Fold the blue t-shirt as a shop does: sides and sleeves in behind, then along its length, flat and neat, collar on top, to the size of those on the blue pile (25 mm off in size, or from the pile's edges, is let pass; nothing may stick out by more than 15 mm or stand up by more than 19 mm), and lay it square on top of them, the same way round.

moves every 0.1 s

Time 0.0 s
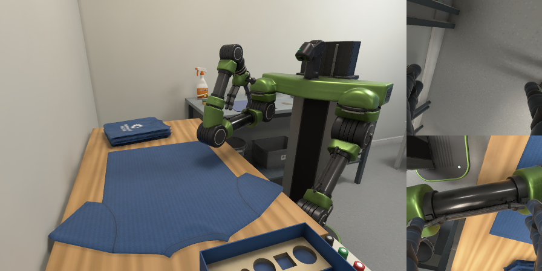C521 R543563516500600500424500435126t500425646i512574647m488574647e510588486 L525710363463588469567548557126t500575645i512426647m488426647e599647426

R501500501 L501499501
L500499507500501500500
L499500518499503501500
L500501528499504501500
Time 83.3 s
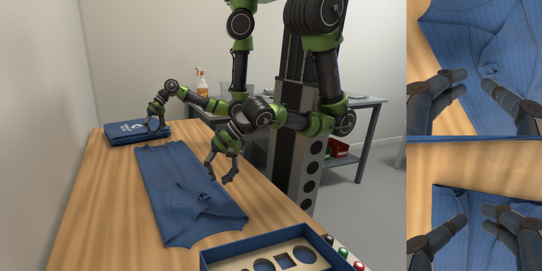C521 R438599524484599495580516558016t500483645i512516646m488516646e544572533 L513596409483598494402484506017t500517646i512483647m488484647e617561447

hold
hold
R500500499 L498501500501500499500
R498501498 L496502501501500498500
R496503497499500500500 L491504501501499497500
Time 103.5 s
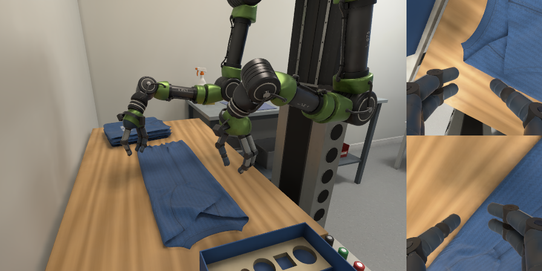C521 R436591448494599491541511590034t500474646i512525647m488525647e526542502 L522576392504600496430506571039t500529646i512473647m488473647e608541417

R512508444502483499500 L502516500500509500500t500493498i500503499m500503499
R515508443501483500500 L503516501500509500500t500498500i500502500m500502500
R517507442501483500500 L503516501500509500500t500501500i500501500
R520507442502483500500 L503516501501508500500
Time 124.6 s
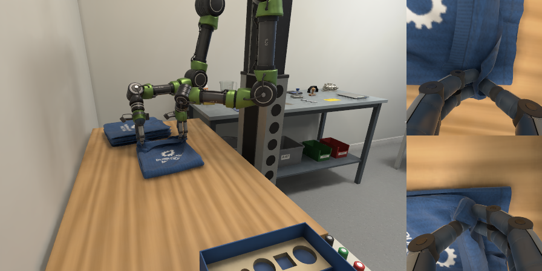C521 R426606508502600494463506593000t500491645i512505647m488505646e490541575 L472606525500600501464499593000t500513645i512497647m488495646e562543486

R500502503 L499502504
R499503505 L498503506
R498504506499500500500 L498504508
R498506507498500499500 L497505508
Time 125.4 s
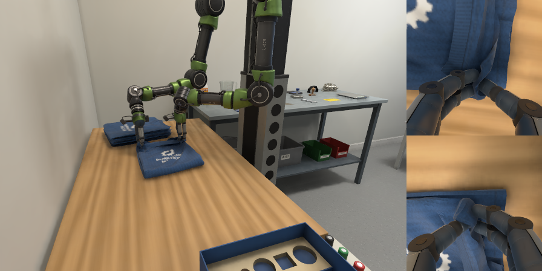C521 R425609511503600491463510592000t500491645i512505646m488505646e490541576 L471609529500600500463500593000t500513645i512497647m488495646e559544486

R499508504498500500500 L499509506
R500508503 L499508505
R500506502 L500507503
R500504501 L500505502
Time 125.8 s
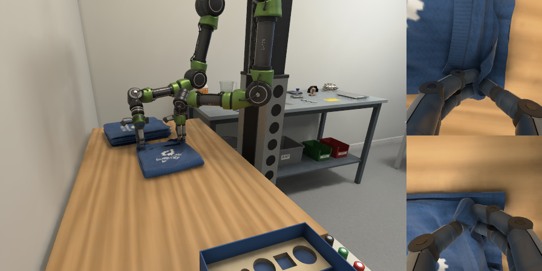C521 R424612512503599489463511592000t500491645i512505646m488505646e490541577 L470612530500600500463500593000t500513645i512497647m488495646e558544487

hold
hold
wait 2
R499501506t500519490i500486492m500487493 L499501506t500481491i500515492m500513493
R497502511501500500500t500507495i500497496m500498497 L497502511t500491496i500503496m500503497
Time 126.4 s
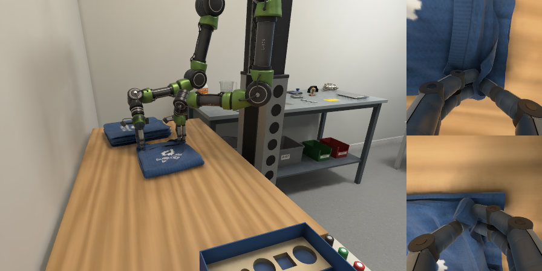C521 R424612512503599489463511592000t500491645i512505646m488505646e489541577 L470612530500600501464499593000t500513645i512497647m488495646e558544487

R496502514502500500500t500494499i500509499m500510500 L495502514t500502500i500489499m500491500
R496502513t500489501i500513501m500514501 L495502513t500507501i500484500m500487501
R496501512502500501500t500488502i500513501m500514501 L496501512t500508502i500484501m500487501
R497500510t500490502i500508501m500508501 L497501511t500507501i500487501m500490501
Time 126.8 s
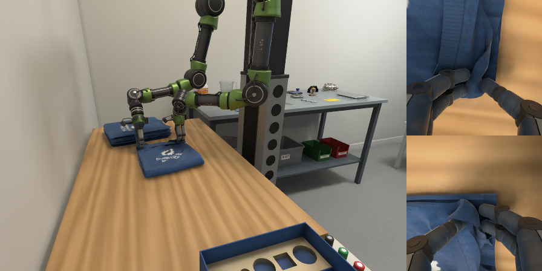C521 R423613516504599491463510592014t500484645i512514646m488515646e489541577 L468613534500600500464500593015t500517645i512486646m488485646e555544488

R497500510502500501500t500494501i500503500m500503500 L497500511t500502500i500491500m500493500
R497500510 L497500511i500494500m500496500
R497500510502501501500t500503500i500498500m500499500 L497500511t500499500i500497501
R497500510t500508498i500496499m500496499 L497501511i500500501m500500501
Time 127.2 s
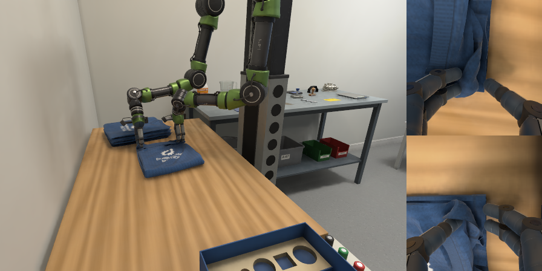C521 R421613520503600492463508593026t500477646i512519646m488520646e489541578 L467613538500600500464500593028t500521645i512476646m488477647e553544489

R497500510502500501500t500511496i500494498m500494498 L497501510m500502500
R497500511t500501500i500501500m500500501 L497500511i500503500m500503500
R497500511502500500500t500497501i500503501 L497500511i500503500m500504500
R497500510502500500500t500495502m500503501 L497500511i500504500m500504500
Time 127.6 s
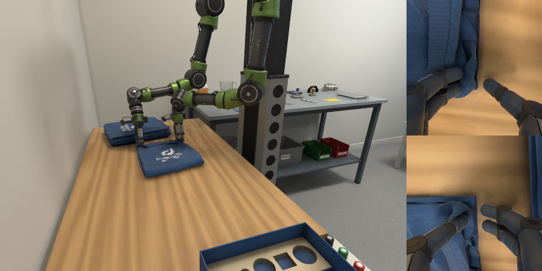C521 R420613523502600494463506593018t500482645i512517646m488518646e489541578 L466613541500600500464500593026t500520646i512477647m488478647e550543490

R498497509 L497497509m500504500
R498494508 L497494508
R499491507 L498492507
R500488506 L498490506i500501500m500501499
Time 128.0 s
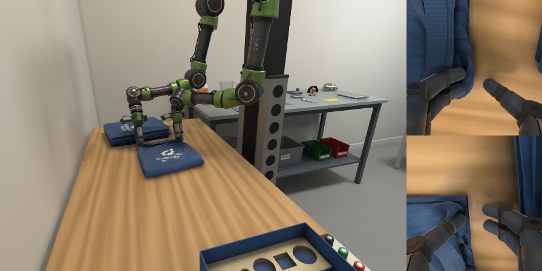C521 R419612526502600495463505593022t500480645i512519647m488519646e489541579 L465612544500600500464500593023t500520646i512480647m488482647e549543491

R500483502499500500500 L499484502
R501478498498500500500 L500477497m500499500
R502473495 L501472493
R503471493497500499500 L502470490
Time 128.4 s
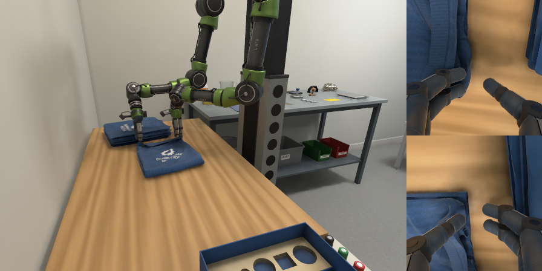C521 R419607526502600494463507593022t500480645i512519647m488519646e490541580 L464607544500600501464499593022t500520646i512481647m488482646e549543491

R503473491497500499500 L503473488
R503476490497500499500 L503476486499500500500
R503479489497500499500 L503479485
R503480488497500499500 L503480484
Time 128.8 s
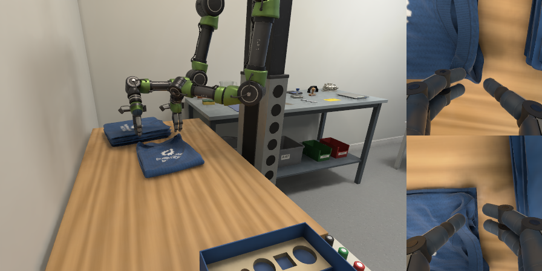C521 R420599523503600491464510593022t500480645i512519647m488519646e491541580 L465599540500600500464500593022t500520646i512481647m488481647e551544489

R503480488497500499500 L504481484
R503481488497500499500 L504482484
R503486491 L504486489
hold
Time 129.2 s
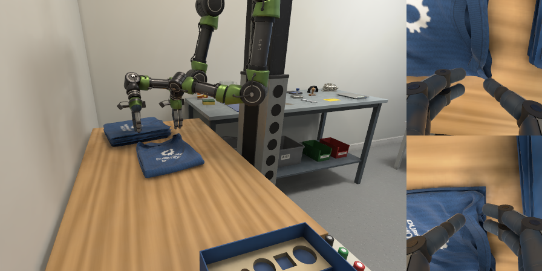C521 R420593519504599488464513592022t500480645i512519647m488519646e490541579 L466593535500600500464500593022t500520646i512481647m488481647e553544488

hold
hold
hold
L502503494506500502500
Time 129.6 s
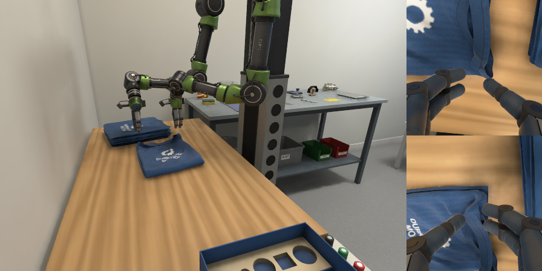C521 R421593519504599487464513592022t500480645i512519647m488519646e490541579 L466592535500600500464500593022t500520646i512481647m488481647e553544488

L504506488511500504500
L505509483516500506500
L506510481518500507500
L506511480519500508500
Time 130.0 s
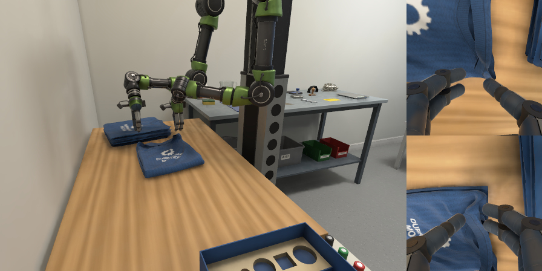C521 R421593518504599487464513592022t500480645i512519647m488519646e490541579 L467595530494599516464483592022t500520646i512481647m488481647e560544487

L506511481519500508500
L506511481519500508500
L505511482518499507500
L504513485516499506500
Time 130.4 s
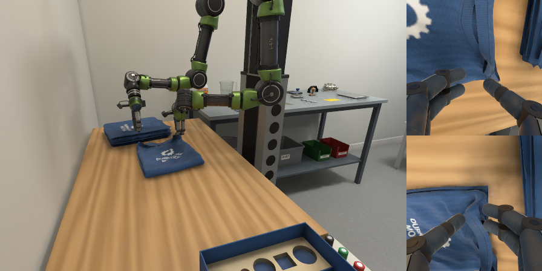C521 R421593518504599487464513592022t500480645i512519647m488519646e490541579 L468599525486593535466462586022t500520646i512481647m488481647e567543487

L503516489513499505500
L502518493510500504500
L501519494509500504500
L501520495508500504500
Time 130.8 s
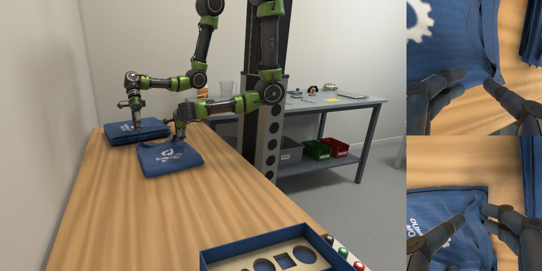C521 R421593518504599487464513592022t500480645i512519647m488519646e490541579 L469604522482587546468451581022t500520646i512481647m488481647e568543488

L501519496508500504500
L499514502
L497508509
L495503515
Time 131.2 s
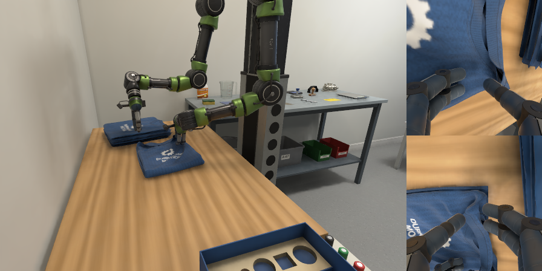C521 R421593518504599487464513592022t500480645i512519647m488519646e490541579 L468608523480584551470445578022t500520646i512481647m488481647e566543489

L495502518501499500500
L495501518
L494501518
L494500518500500500500
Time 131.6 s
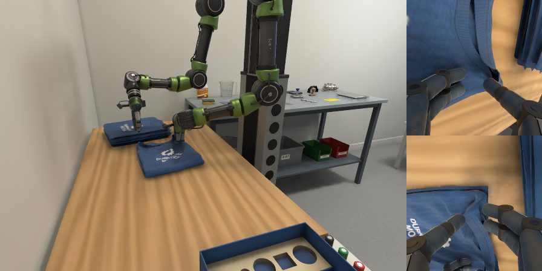C521 R421593518504599487464513592022t500480645i512519647m488519646e490541579 L466609529480583551469445577022t500520646i512481647m488481647e565543488

L494500519
L494501519
L494501518
L494501518
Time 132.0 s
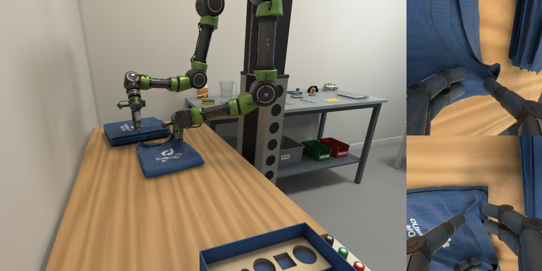C521 R421593518504599487464513592022t500480645i512519647m488519646e490541579 L464609534480584551469445578022t500520646i512481647m488481647e562543487

L494500518
L494501519
L494502518
L494502518
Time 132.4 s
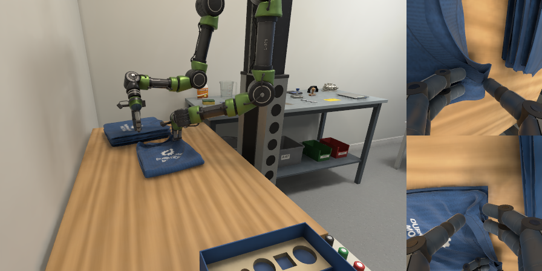C521 R421593518504599487464513592022t500480645i512519647m488519646e490541579 L461610540480584551469445578022t500520646i512481647m488481647e559544487

L494502518
L494502518
L494501518
L496494515
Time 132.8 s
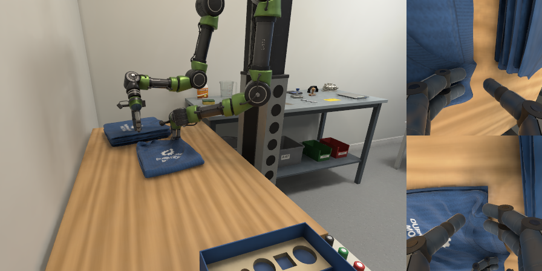C521 R421593519504599487464513592022t500480645i512519647m488519646e490541579 L459610545480584551469445578022t500520646i512481647m488481647e556544487

L497486511
L499479508
L501476505
L508474495496500499500
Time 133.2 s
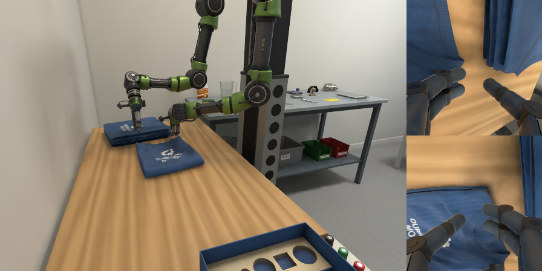C521 R421593519504599487464513592022t500480645i512519647m488519646e490541579 L459605548480584551469445578022t500520646i512481647m488481647e556544487

L514473484493500497500
L520473474490501495500
L521474471489501494500
L517481477491501495500
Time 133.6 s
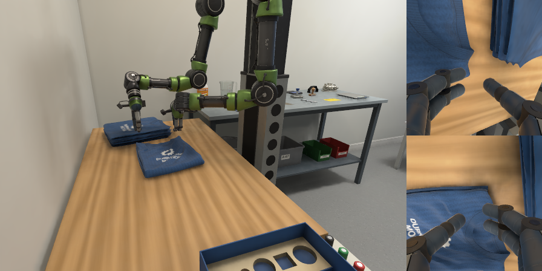C521 R421593519504599487464513592022t500480645i512519647m488519646e490541579 L463598542483588544468453582022t500520646i512481647m488481647e562543486

L510489486
hold
hold
hold
hold
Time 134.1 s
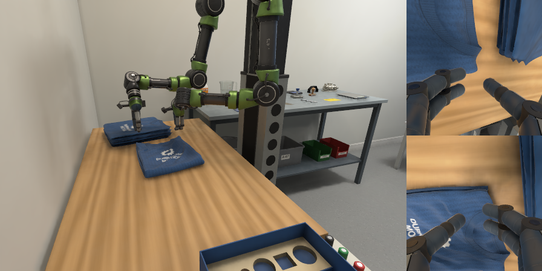C521 R421593519504599487464513592022t500480645i512519647m488519646e490541579 L466595538486591540467458584022t500520646i512481647m488481647e564543486

R502500500 L504499494t500508500i500492500m500492500
R502501499 L507498486t500515500i500485500m500485500
R503502498 L510498478499500500500
R504503497 L512498472498500499500
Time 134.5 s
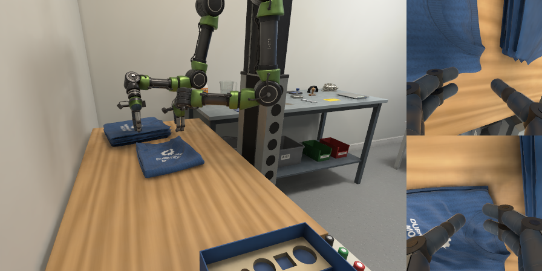C521 R421593518504599487464513592022t500480645i512519647m488519646e490541579 L467595535486591540467458584046t500532646i512469647m488470647e566543486

R504504497 L514498467497500499500
R504505497501500500500 L516499464495500498500
R504506497 L518499461493500498500
R505506497502500501500 L519500459491500497500
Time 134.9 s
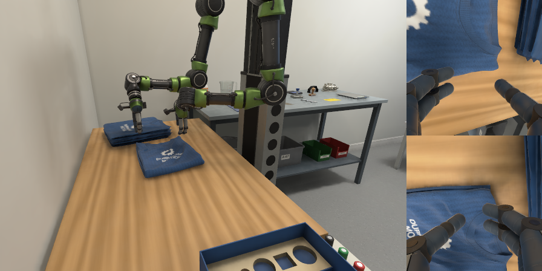C521 R422595517504599488464513592022t500480645i512519647m488519646e491541579 L472594524487592536466462586052t500535646i512466647m488466647e571542487

R505507497502500501500 L520500456489500497500
R505509497502500501500 L520501455488500496500
R505510497502500501500 L520501455487500495500
R504511497503500501500 L520502455487500495500
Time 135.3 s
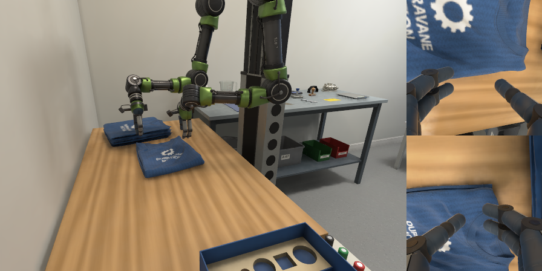C521 R423597516503599490464510593022t500480645i512519647m488519646e491541578 L478595510491596525465473590052t500535646i512466647m488466647e575542490

R504511497 L520503455487500495500
R504512498503500501500 L520504456487501495500
R504512498 L519505458487501496500
R503512499502500501500 L518506460488501496500
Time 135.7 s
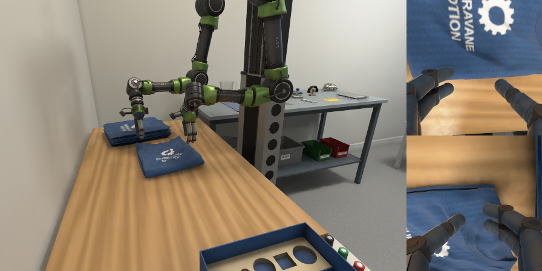C521 R424601516503600493464507593022t500480645i512519647m488519646e492541578 L484596496496599512464487592052t500535646i512466647m488466647e577541492

R503512499 L517506462490500497500
R503512499502500501500 L516506464492500497500
R503512499 L515506468494500498500
R502511499 L514506471495500498500
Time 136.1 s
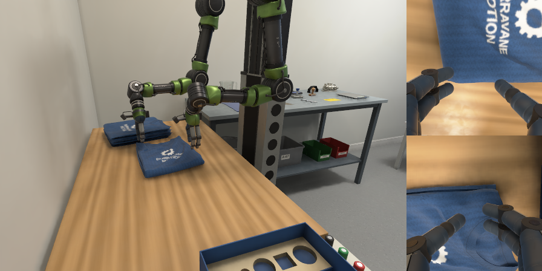C521 R425605515502600495464505593022t500480645i512519647m488519646e492541578 L489598484499600503464496593052t500535646i512466647m488466647e577541495

R502510500 L512506475
R501508500 L510505480
R501505501 L507503487
L504502493
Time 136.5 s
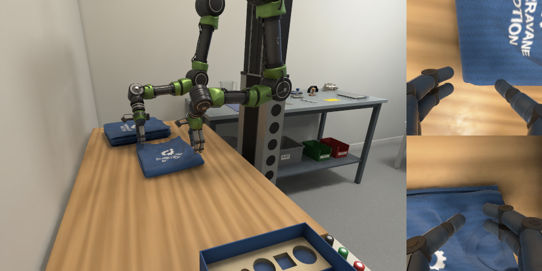C521 R425608515502600495464505593022t500480645i512519647m488519646e491541577 L492600477500600501464499593052t500535646i512466647m488466647e576541498

hold
hold
hold
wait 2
R501505500 L500508503499500500500
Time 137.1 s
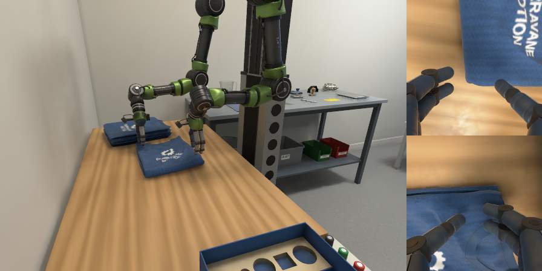C521 R425608515502600495464505593022t500480645i512519647m488519646e492541577 L492600477500600500464500593052t500535646i512466647m488466647e576541498

R501510500501500500500 L499517506
R501514500502500501500 L499523509498500500500
R501514500 L499524509
R501513500502500501500 L499522508499499500500
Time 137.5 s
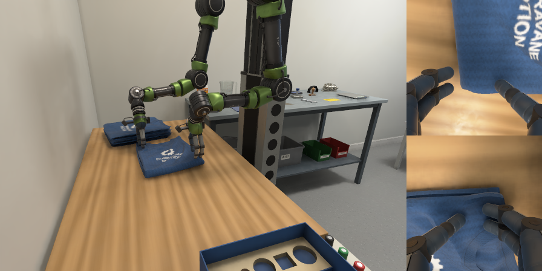C521 R425612515501600497464503593022t500480645i512519647m488519646e491541577 L492607479500600499464501593052t500535646i512466647m488466647e577541497

R501511500 L500519507499499500500
R501509500 L500516506
R501506500 L500512505
R501505501501500500500 L500509504
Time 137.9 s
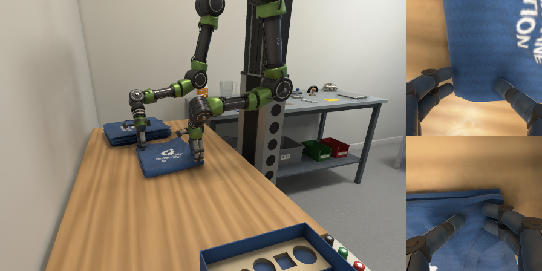C521 R425615515501600498463502593022t500480645i512519646m488519646e490541576 L491612481501600498463502593052t500535646i512466647m488466647e577541496

L500505503
L500503502
hold
hold
